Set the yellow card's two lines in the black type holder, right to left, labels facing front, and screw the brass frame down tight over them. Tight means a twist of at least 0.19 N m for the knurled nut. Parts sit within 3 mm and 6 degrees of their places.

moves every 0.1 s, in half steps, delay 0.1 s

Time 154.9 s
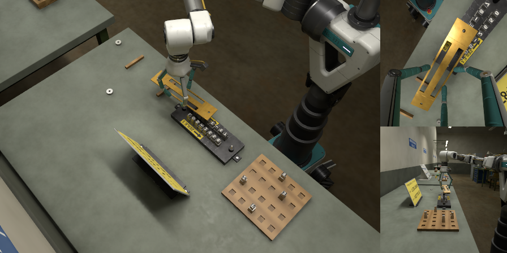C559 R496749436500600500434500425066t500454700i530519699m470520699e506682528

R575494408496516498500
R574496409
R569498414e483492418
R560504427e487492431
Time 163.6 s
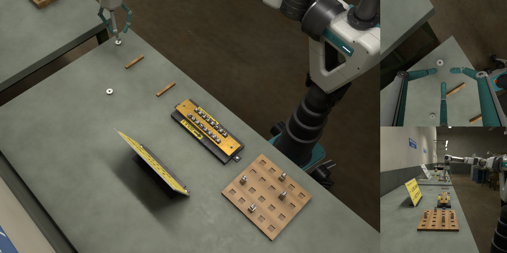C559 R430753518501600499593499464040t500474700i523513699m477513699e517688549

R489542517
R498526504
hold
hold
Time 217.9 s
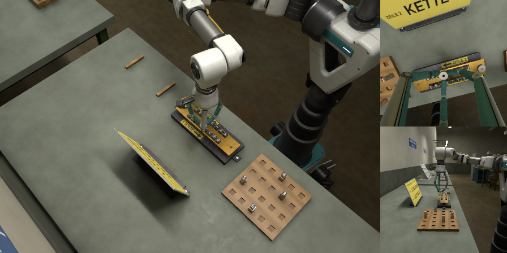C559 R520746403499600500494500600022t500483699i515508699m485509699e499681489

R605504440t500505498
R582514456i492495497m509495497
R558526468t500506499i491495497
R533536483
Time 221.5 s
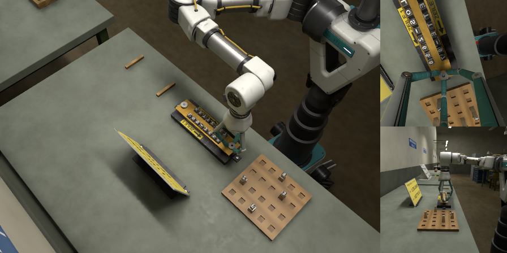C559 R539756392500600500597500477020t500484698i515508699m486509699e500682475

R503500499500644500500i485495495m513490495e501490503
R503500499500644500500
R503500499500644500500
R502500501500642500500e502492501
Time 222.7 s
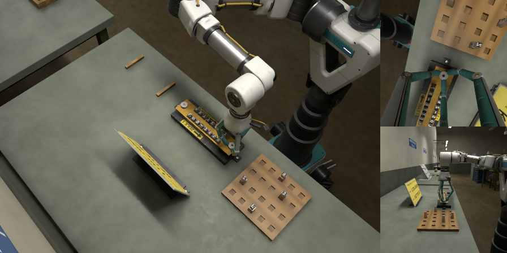C559 R539756392500600500411500454020t500483698i515508699m486509699e501676475

R500500500500636500500
R503500499500598500500
R502500501500554500500
R502500501500520500500
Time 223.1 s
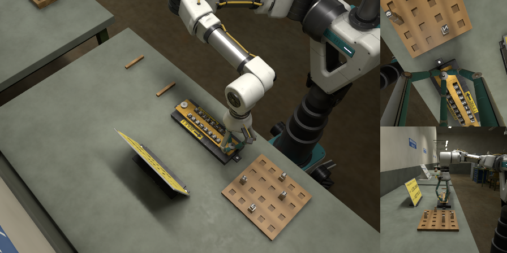C559 R539756392500600500404500527020t500483698i514508699m486508699e501674475

hold
hold
hold
Rt500505499i492498498m506495498
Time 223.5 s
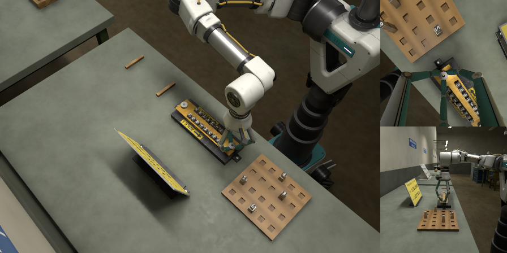C559 R539757392500600500407500536023t500482699i516508700m485509700e501674475

Rt500501500i500500501m500500501
Rt500499500i501501500m499500500
R503500499t500499500i501501500m499501500
Rt500498499i501501499m498501499
Rt500498500i502501500
Rm498501500
Ri502501500m498501500
R503498499500476500500t500499500i502501500m498501500
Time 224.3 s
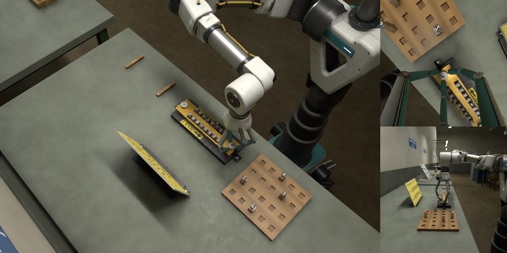C559 R539757392500600500406500535028t500479699i518510699m483510699e501674475

R503498499500432500500
R503498499500392500500t500499501m499501501e497508505
R503498499500368500500i500501500m499501501
R503498499500360500500
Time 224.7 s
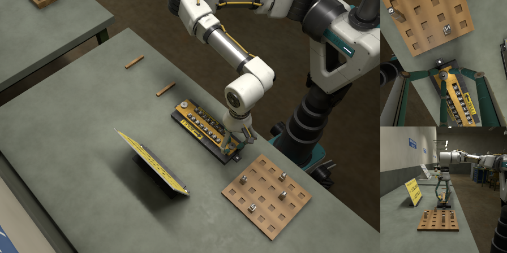C559 R539757392500600500400500507031t500478699i519511699m481511699e501675475

R504498500500356500500
R503498499500356500500e497516501
R503498499499356502500
R503498499499356502500
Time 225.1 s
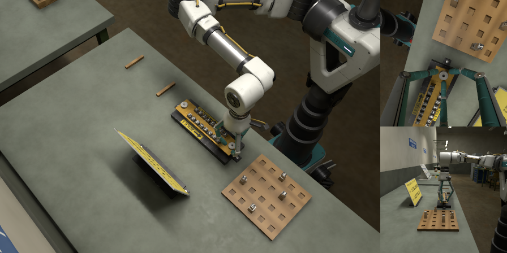C559 R539757392500600500433500426032t500478700i519511699m480512700e501678475

R503498499500356500500e498508504
R502498501500356500500
R503498499500358500500
R503498499500358500500
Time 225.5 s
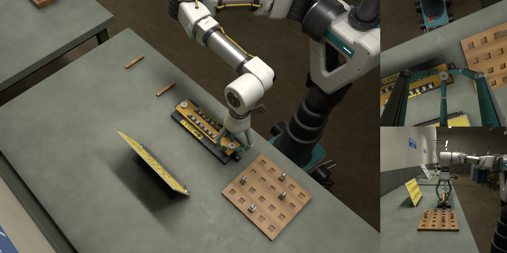C559 R539757392500600500508500400032t500478700i519511699m480512700e501679475

R503498499500356500500
R503498499500356500500e498508504
R504500500499356502500
R503498499499358502500
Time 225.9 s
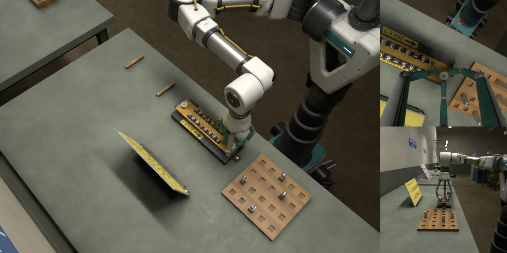C559 R539757392501600500578499437032t500478700i519511699m480512700e500681475

R504498500499356502500
R503498499500356500500
R503498499500356500500e499508502
R502498501502358501500
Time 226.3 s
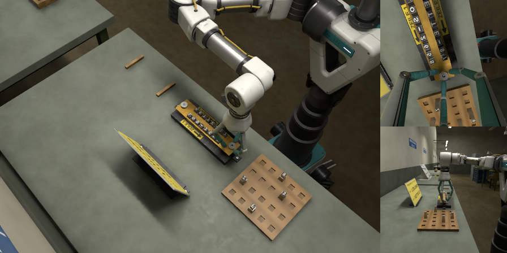C559 R539757392500600500600500503032t500478700i519511699m480512700e500683475

R502498501499358502500
R503498499500356500500
R503498499500356500500e499512502
R503498499500356500500
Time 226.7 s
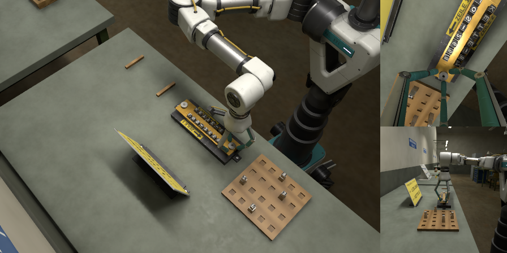C559 R539757392500600500566500575032t500478700i519511699m480512700e500684475

R503498499499356502500e499502506
R504498500500380500500
R503498499500424500500
hold
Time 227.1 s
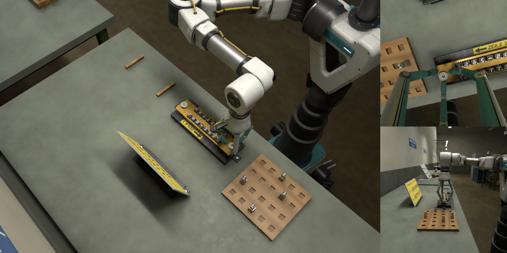C559 R539757392500600500487500599032t500478700i519511699m480512700e500685475

hold
hold
hold
Rt500503500i498499500m503498500
Rt500506500i496498500m505497500
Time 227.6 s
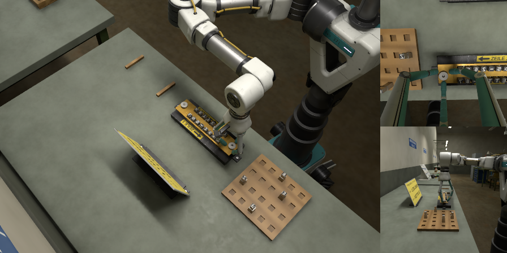C559 R539757392500600500478500598032t500478700i519511699m480511700e500685475

Rt500506500i496498500
Rt500506500i496498500m505497500
Rt500500499i496498500m500500499
Rt500503499i500499500m502499499
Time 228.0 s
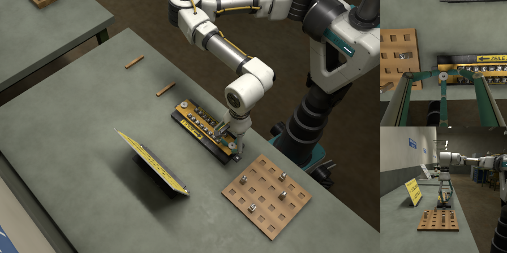C559 R539757392500600500478500598023t500482700i515509700m484510700e500685475

Rt500507498i495497498m507496497
Rt500511497i491494496m512493496
R504498502500508500500
R504498502500544500500
R502498501500588500500
R502498501500624500500t500510497i490495497m511493497
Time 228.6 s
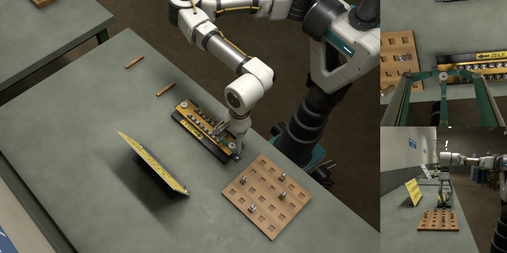C559 R539757392501600500498500600021t500484700i515507699m486509699e500685475

R502498501500638500500t500511497i489496497m510492497e500492504
R502498501502642501500
R503498499502644501500t500512496i487495496m512490495
R503498499502644501500i486494495m514489494
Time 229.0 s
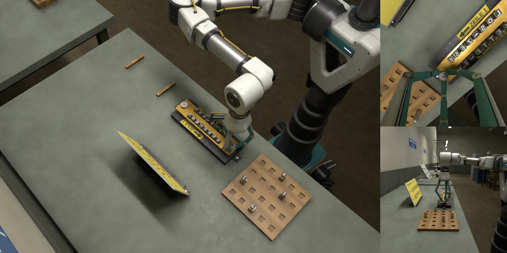C559 R539757392501600500562500579020t500484700i514508699m485509700e500684475

R503498499499644502500t500512496e500488504
R503498499499644502500
R503498499500644500500
R503498499500644500500
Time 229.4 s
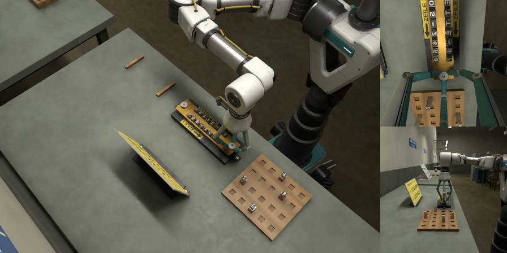C559 R539757392500600500600500498020t500484699i514509699m486509699e500682475

R503498499500644500500e500488504
R503498499500644500500
R503498499500644500500
R503498499500644500500
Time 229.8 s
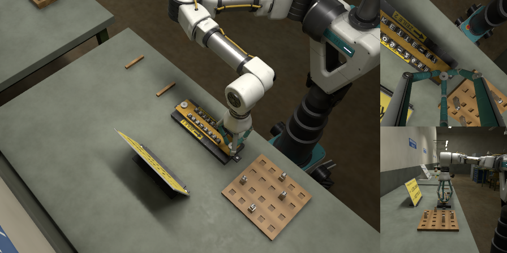C559 R539757392500600500575500433020t500484699i514509699m486509699e500681475

R503498499500644500500e501488503
R503498499500644500500
R503498499500644500500i485493495m512489495
R503498499500644500500
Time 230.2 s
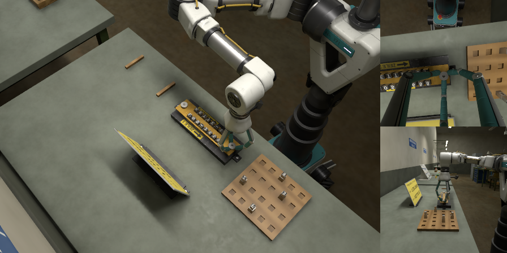C559 R539757392500600500492500400020t500484699i514508699m486509699e501679475

R501498498500644500500e500492504
R501498498500644500500
R500498500500644500500
R502498501500644500500e501484507
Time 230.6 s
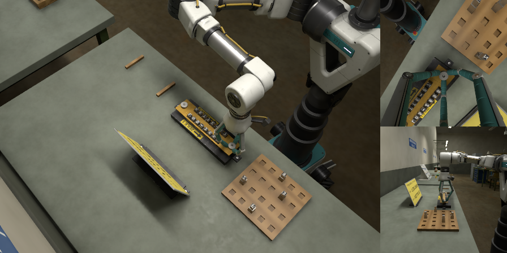C559 R539757392500600500422500437020t500484699i514508699m486509699e501677475

R502498501500644500500
R502498501500644500500
R502498501500636500500
R502498501500598500500
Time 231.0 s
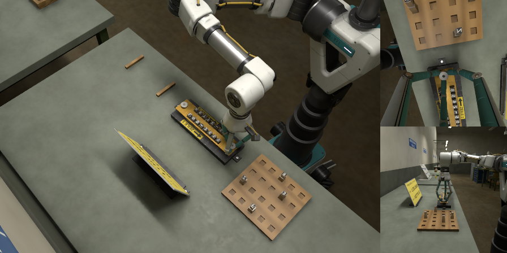C559 R539757392500600500401500513020t500484699i514508699m486509699e501675475

R502498501500554500500
hold
hold
Ri485495495m512489495
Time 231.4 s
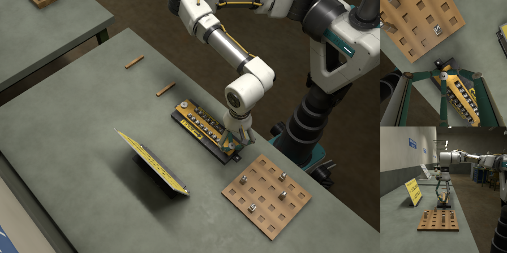C559 R539757392500600500407500536020t500484699i514508699m486508699e501675475

hold
Rt500506499i492497498m506495498
Rt500501500i500499500m501500500
Rt500499500i501500500m499501500
Rt500499500i501501500m499501500
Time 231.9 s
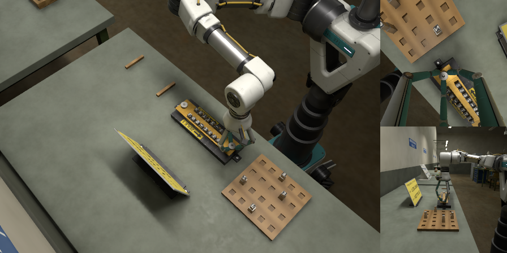C559 R539757392500600500407500536022t500482700i515508699m485509700e501675475

Rt500499500i501501500m498501500
Rt500498500i502502500m498501500
Rt500496499i503502500m497502500
Rt500497499m497502500
Rm497502500
hold
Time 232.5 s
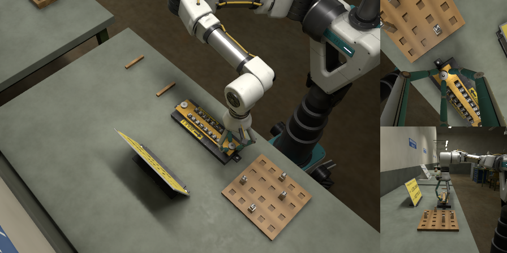C559 R539757392500600500407500536031t500478699i519511699m482511699e501675475

R503498499500476500500m499500500
R503498499500434500500e500504500
R503498499500392500500
R503498499499368502500
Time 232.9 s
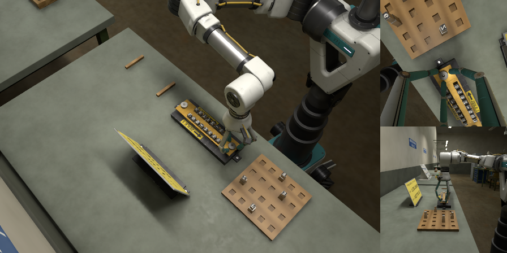C559 R539757392500600500401501517032t500477699i519511699m480512699e501675475

R503498499499360502500e499510502
R503498499500358500500
R503498499500356500500
R503500499500356500500
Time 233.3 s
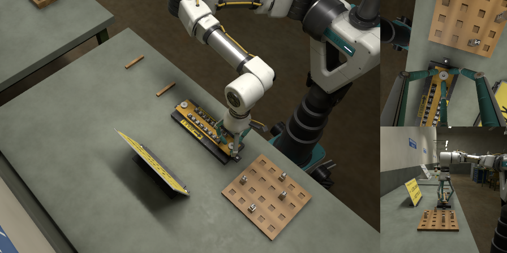C559 R539757392500600500418500442032t500477699i519511699m480511699e501676475

R503500499500356500500
R503498499499356502500e498514499
R503498499500356500500
R503498499500356500500
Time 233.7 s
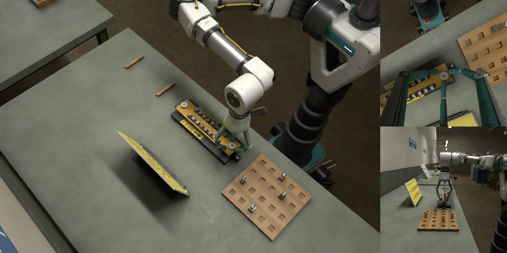C559 R539757392500600500487500401032t500477699i519511699m480511699e501679475

R503498499500356500500e499508502
R503498499499356502500
R504498500499356502500
R504498500500356500500
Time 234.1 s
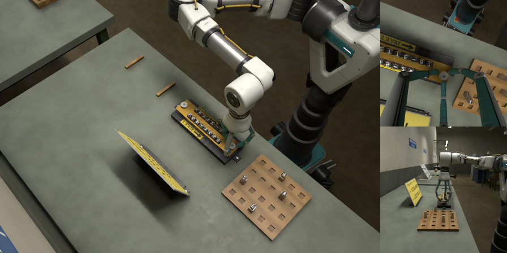C559 R539757392500600499571499429032t500477699i519511699m480511699e500681475

R503498499502356501500e498508504
R503498499502356501500i501501500
R503498499499356502500
R503500499500358500500
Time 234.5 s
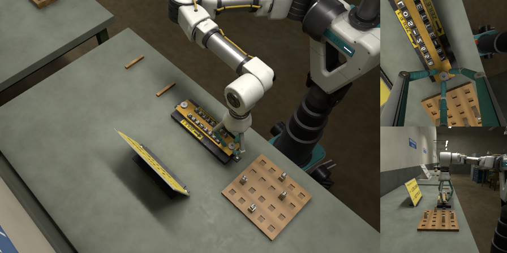C559 R539757392500600500600500493033t500477699i520511699m480511699e500682475

R502498501500358500500e497510505
R503498499500358500500
R503498499500356500500
R503498499500356500500e498508504
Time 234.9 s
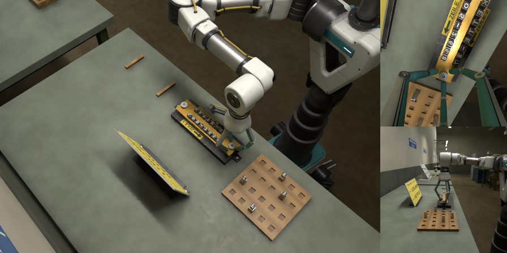C559 R539757392500600500567499574033t500477699i520512699m480511699e500684475

R503498499500356500500
R502498501499356502500
R503498499500380500500m501501500
R503498499500424500500m501500500
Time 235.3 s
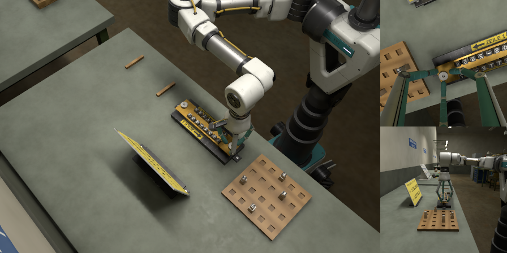C559 R539757392500600500502500600033t500477699i520512699m480511699e500685475

hold
R503498499500490500500
hold
hold
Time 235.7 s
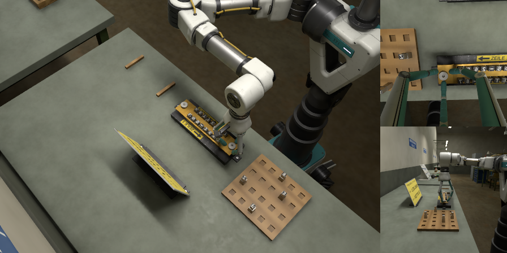C559 R539757392500600500478500598033t500477699i520512699m481512699e500686474

Rt500502500i498498500m502498500
Rt500504500i496497500m504497500
hold
Rt500504500i496498500m504498500
Rt500504500i496498500m501500500
